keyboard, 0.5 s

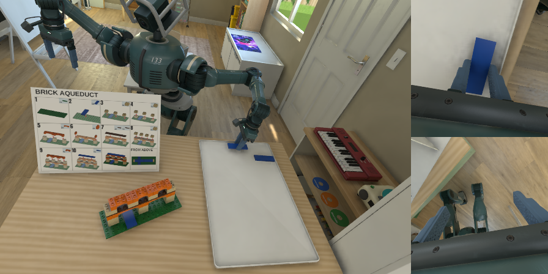R -490 451 856, 0 100 0, -90 0 43, 110. L 275 697 759, -20 98 -2, -10 0 100, 31. Base. Camera 1526, 11 66 74, 99 -17 0

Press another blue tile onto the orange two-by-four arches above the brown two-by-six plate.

L> a57 r48 s54 q4 x31
